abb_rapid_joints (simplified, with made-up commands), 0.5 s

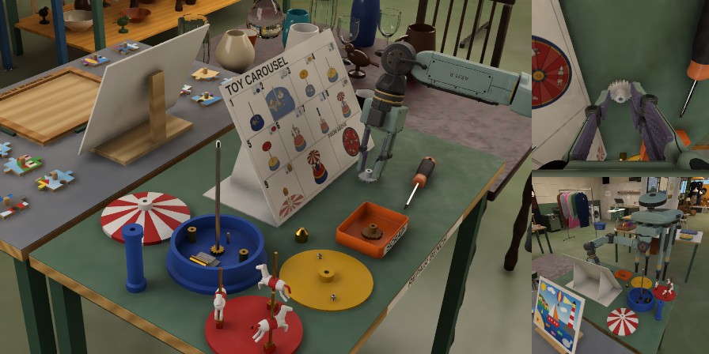R joints 73 95 -83 95 -69 92 107, 699 -165 30, -3 27 -96, -99 -10 0, 31. Torso joints 620. Base. Camera -20 1034 835, 55 -65 -52, -74 -67 4
MoveAbsJ [73.5,95.0,-83.3,94.9,-69.1,91.6,107.2], v10, fine, tool0;
g_MoveTo 30.7;
Set_torso [619.8];
Set_base [0.0,0.0,0.0];

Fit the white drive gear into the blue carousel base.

g_MoveTo 9.8;
